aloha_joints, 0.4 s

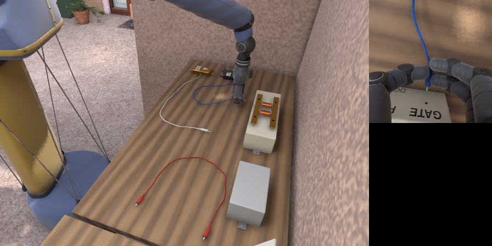R joints 88 4 -125 50 -60 20 65, 975 -33 40, 1 0 -100, 20 98 0, 0, tips 0 -14 158, 15 7 160, -15 11 161. Torso joints 816. Camera 748 -1028 707, -1 77 -63, 100 2 1
[1.541, 0.065, -2.186, 0.880, -1.046, 0.344, 1.126, 0.00, 0.000, -0.014, 0.158, 0.015, 0.007, 0.160, -0.015, 0.011, 0.161, 0.816]

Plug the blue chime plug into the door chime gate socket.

[1.528, 0.037, -2.201, 0.802, -1.057, 0.386, 1.097, 0.00, 0.000, -0.004, 0.153, 0.015, 0.001, 0.156, -0.015, 0.001, 0.156, 0.816]
